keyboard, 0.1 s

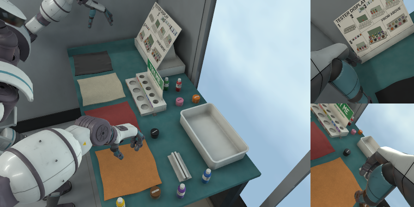R -79 768 511, 9 99 -7, 71 -1 71, 46, tips 21 25 153, 30 91 154, 6 91 154. L -338 729 1467, 0 100 0, -93 0 -37, 119, tips 21 13 152, 30 -130 154, 6 -130 154. Base. Camera 968, 3 70 71, 100 -4 0

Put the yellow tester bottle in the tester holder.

R> a4 f3 s20 q1 x1
